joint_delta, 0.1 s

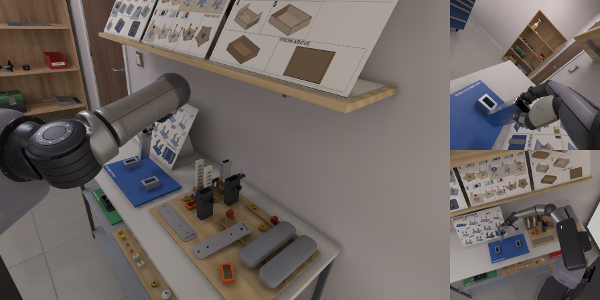R joints 108 29 42 71 0 -26 -66, 629 -57 195, 5 26 -97, 65 72 23, 15, tips 12 24 104, 20 51 106, 5 52 105, -8 36 47. Torso joints 820. Base. Camera -299 -484 655, 88 9 -47, 13 -99 5

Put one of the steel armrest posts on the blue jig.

R487416501473511541539486t503521493i498489496m499492496r500500500
